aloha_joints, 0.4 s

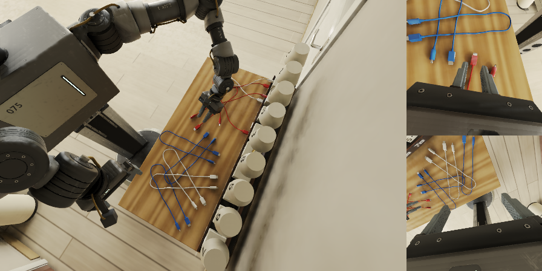R joints 124 6 -101 102 -75 32 -172, 457 -31 1210, 0 0 -100, 0 -100 0, 110. L joints 81 74 -114 106 -43 24 -154, 377 373 917, -6 -62 -79, -99 10 0, 28. Torso joints 825. Camera 668 110 1728, -26 23 -94, 74 67 -4
[1.415, 1.283, -1.987, 1.844, -0.754, 0.422, -2.693, 0.25, 2.170, 0.097, -1.766, 1.784, -1.306, 0.553, -3.009, 1.00, 0.825]

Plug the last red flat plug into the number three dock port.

[1.399, 1.273, -1.991, 1.832, -0.741, 0.419, -2.702, 0.25, 2.170, 0.096, -1.766, 1.783, -1.306, 0.554, -3.010, 1.00, 0.825]
